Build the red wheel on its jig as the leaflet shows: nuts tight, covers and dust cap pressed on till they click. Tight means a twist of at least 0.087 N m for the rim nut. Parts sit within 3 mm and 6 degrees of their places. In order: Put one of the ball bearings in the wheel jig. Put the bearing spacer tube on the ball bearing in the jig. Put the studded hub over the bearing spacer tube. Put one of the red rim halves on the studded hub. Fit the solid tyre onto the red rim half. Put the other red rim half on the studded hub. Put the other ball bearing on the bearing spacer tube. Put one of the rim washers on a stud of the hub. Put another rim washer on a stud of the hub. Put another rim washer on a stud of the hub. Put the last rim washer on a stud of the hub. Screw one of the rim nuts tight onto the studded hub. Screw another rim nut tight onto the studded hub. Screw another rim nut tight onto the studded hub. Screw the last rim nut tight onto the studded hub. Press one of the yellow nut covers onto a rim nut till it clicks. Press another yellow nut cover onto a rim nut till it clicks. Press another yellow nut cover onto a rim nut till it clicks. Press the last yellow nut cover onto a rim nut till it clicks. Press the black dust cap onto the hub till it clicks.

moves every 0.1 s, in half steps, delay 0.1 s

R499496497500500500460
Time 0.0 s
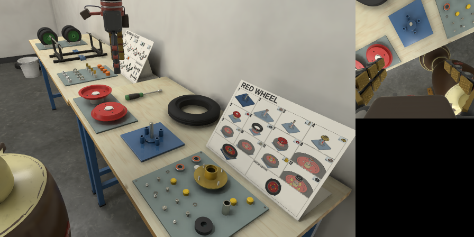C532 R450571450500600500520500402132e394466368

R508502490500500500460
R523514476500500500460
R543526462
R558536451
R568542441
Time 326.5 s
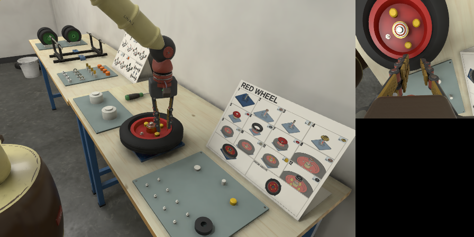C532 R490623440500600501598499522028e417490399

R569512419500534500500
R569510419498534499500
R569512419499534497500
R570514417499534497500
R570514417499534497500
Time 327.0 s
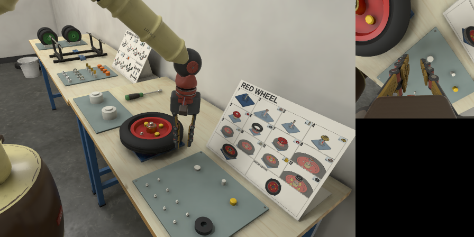C532 R509627419500600501600500491028e428495392

R569514419499534497500
R569514419498532499500
R568514418498532499500
R569514419499534497500
R569514419501534498500
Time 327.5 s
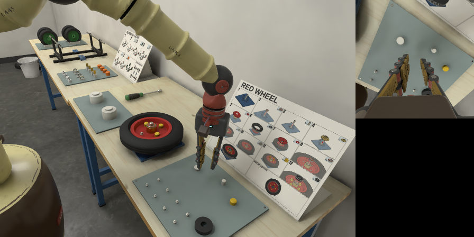C532 R529631398500600500592500461028e441503383

R567514420501532498500
R563514425499530497500
R549516439499526497500
R534520457499520497500
R519528477
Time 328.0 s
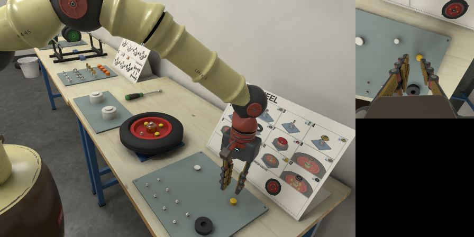C532 R545636379500600501578501438028e453513374

R508532490
R501522498
hold
hold
R496496501500502500500
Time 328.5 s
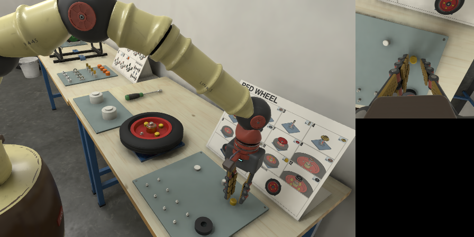C532 R547642377501600500577500436028e456518373

hold
hold
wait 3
R497496501
hold
hold
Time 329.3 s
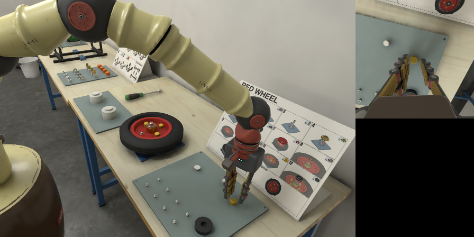C532 R547642378501600500576500435028e456518373

hold
R496504499
R496512501
R496520501
R498518499
R498510499
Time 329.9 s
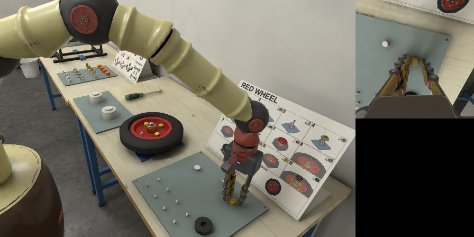C532 R547646378500600500576500435028e457520373

hold
hold
R496496499500500500483
hold
R498498499
hold
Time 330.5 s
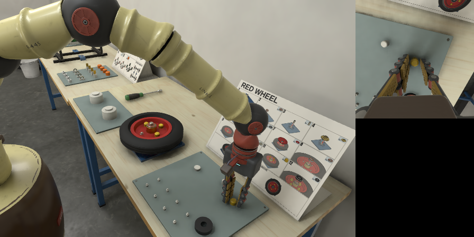C532 R547646378500600500576500435028e457520373

hold
hold
hold
hold
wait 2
R492480506
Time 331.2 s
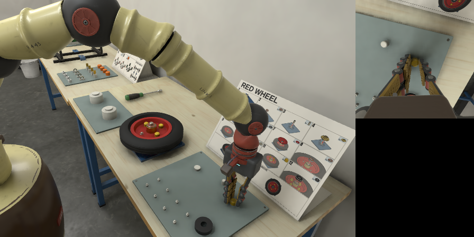C532 R547647378500600500576500435019e457520373

R483464513
R463460531501506498500
R441468551500512500500
R428472565499514502500
R423470572499514502500
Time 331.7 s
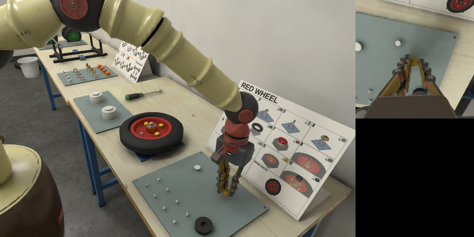C532 R540640384501600500573499432019e451512376

R421470574501514503500
R421468574502514501500
R419468571501514503500
R419468571501516503500
R419468571501516503500
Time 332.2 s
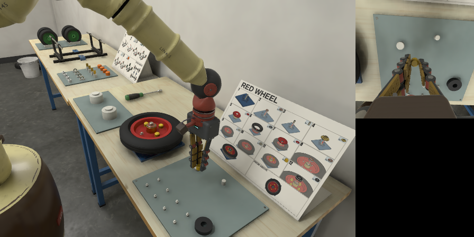C532 R519633404501600500564499423019e436500385

R419470573501514503500
R419470571501514503500
R419470571502516501500
R419474573502516501500
R419478573501514503500
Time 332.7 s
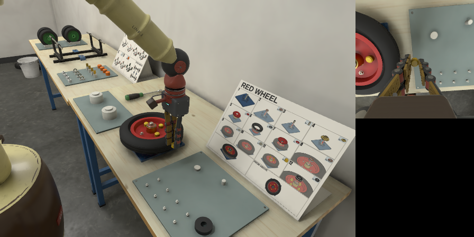C532 R498626423501600500552499415019e421491392

R419482573501514503500
R421484574501516503500
R421488572502516501500
R428492565502516501500
R441508551501512503500
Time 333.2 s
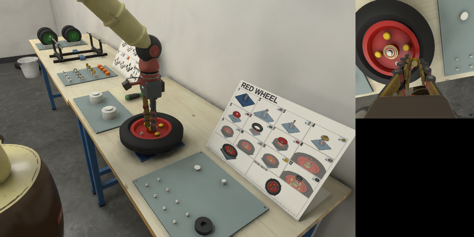C532 R476622443501600500540499408019e409486398

R457524538501506503500
R478540520
R491540507
R496524499
R499506497
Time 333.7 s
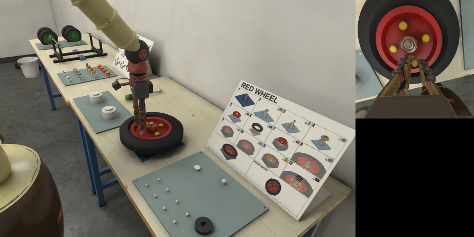C532 R467630452500600500534500406019e408489404

Re510494508
hold
hold
R498504499
R497510497
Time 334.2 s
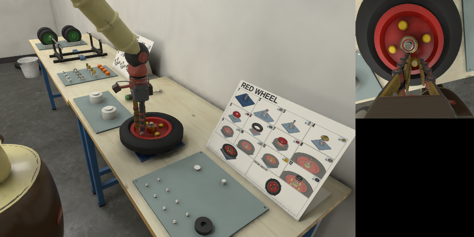C532 R467631452500600500535500406019e409488404

R497518497
R499520497
R498516499
R499510497
R499510497
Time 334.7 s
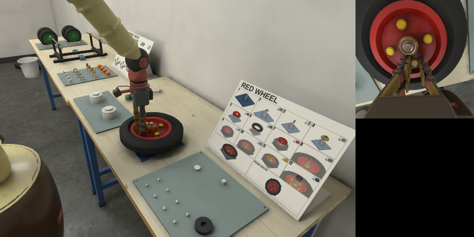C532 R467635452500600500534500406019e411490406

R497512497
R499512497
hold
hold
hold
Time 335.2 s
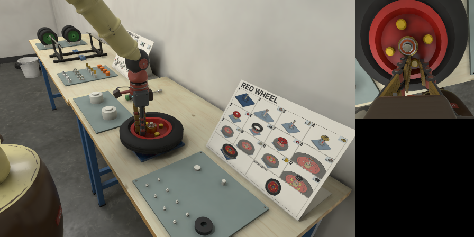C532 R467636452500600500534500406019e412491406

R499504497
R499500497
R499498497
R499496497
hold
hold
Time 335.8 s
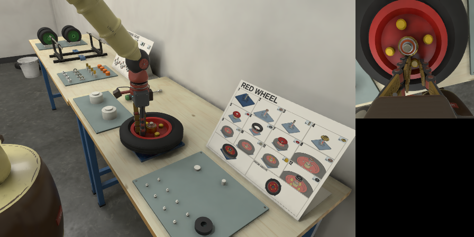C532 R467636452500600500535500406019e411491406

R498496499501500498514
R498496499500500500505
hold
hold
hold
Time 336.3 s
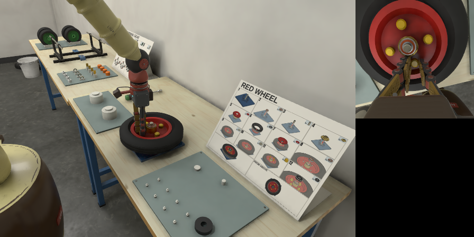C532 R467636452500600500534500406019e411491406

R497496497
hold
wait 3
R499496497
R499496496
hold
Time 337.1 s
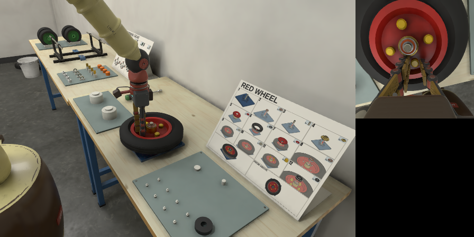C532 R467636452500600500535500406024e411491406

hold
hold
R499474497
R499450496501500498534
R505434485
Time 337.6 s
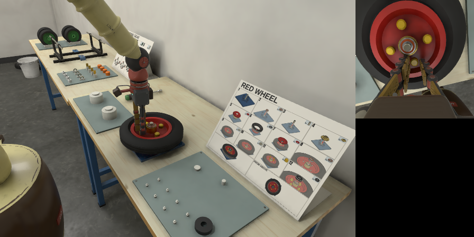C532 R467633452500600500535500406024e410490405

R512436472
R525456449
R538482431499500502500
R547500417
R551506410
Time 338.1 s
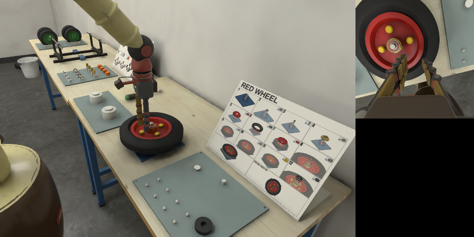C532 R473623440500600501534501406041e407484397

R551510406
R549510405
R549510405
R551512406
R551514406
